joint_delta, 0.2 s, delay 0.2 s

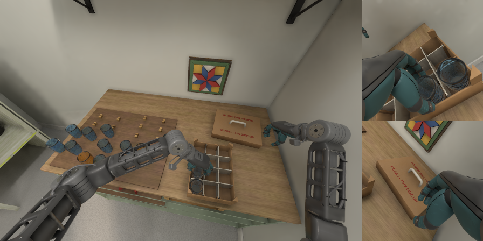R joints 40 19 -4 83 33 -87 -19, 665 -299 1035, 0 0 -100, 92 40 0, 34, tips 15 22 124, 23 71 125, 6 71 125, -10 41 67. L joints 48 28 -61 97 74 -67 -32, 478 -4 940, 0 1 -100, -6 100 1, 58, tips 15 -9 124, 24 -82 126, 6 -81 125, -10 -43 56. Torso joints 413. Base. Camera 235 19 1573, 62 16 -76, 24 -97 0

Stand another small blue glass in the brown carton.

R501500500500500499501501t500500500i500500500m500500500r500500500 L530516514511533473504513t500505500i500492500m501491500r500502509 B500500500
